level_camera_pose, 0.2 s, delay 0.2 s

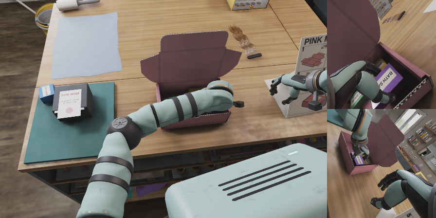R 372 572 412, 0 100 0, -54 0 84, 30, tips 13 18 104, 18 61 105, 4 60 105. L 167 703 461, 1 100 -7, 14 -7 -99, 50, tips 14 -7 105, 17 -69 105, 3 -70 105. Base. Camera 1606, 1 84 54, 100 -1 0
R593643353500600500446500584030t500500500i500500500m500500500 L542676365501600493514493401050t500500500i500500500m500500500 B500500500

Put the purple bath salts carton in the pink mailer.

L542679365501600493514493401036t501485499i500510499m500505499
